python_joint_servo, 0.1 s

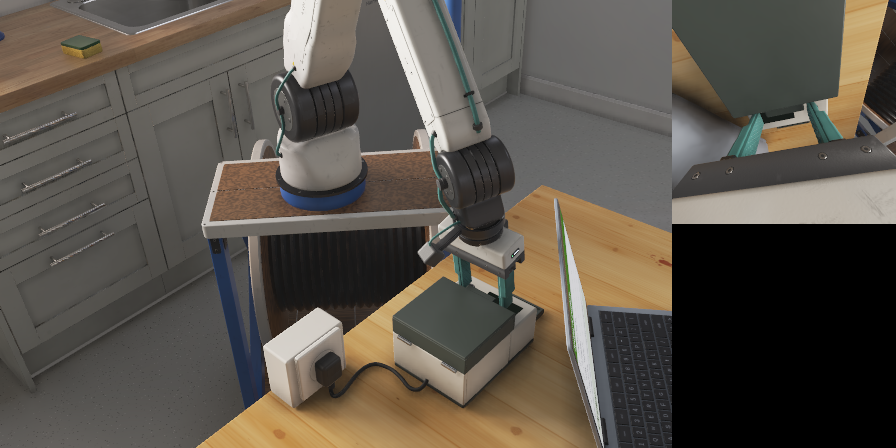R joints -28 19 123 14 42 62, 630 222 103, -12 12 -98, -71 -71 0, 62. Camera 1441 56 801, -82 -5 -57, 0 100 -7
arm.servo_j([-0.489, 0.328, 2.141, 0.249, 0.738, 1.085])
arm.gripper.move(0.062)

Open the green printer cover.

arm.servo_j([-0.489, 0.325, 2.143, 0.249, 0.740, 1.085])
arm.gripper.move(0.055)
